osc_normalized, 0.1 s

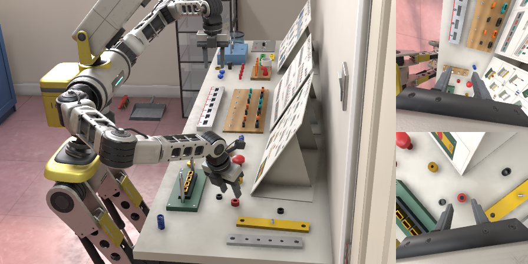R 489 -178 60, 18 33 -93, 87 -49 0, 42. L 372 291 288, 0 0 -100, 100 2 0, 47. Base. Camera 709 -1606 986, -19 87 -45, 98 19 -5

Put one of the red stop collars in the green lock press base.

[0.008, 0.016, -0.045, 0.000, 0.000, 0.000, 0.24, 0.000, 0.000, 0.000, 0.000, 0.000, 0.000, 0.15, 0.000, 0.000, 0.000]
